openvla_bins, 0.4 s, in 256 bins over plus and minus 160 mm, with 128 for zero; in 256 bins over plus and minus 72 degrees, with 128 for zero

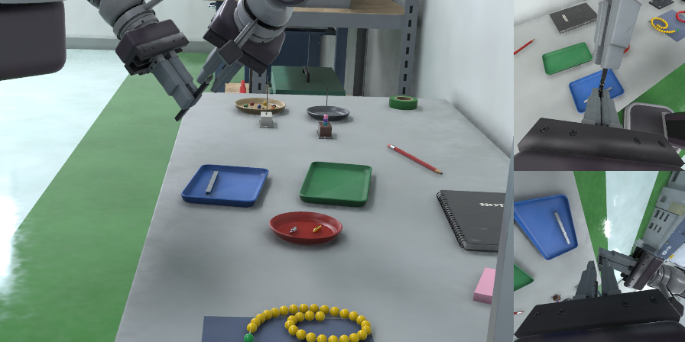R -64 -135 1175, -49 49 72, -83 -50 -23, 13. L -103 -111 1222, 58 80 -16, -65 34 -68, 6. Camera 1201, 3 -95 -30

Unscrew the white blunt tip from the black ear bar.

128 128 128 83 173 193 35 128 128 128 128 128 128 0
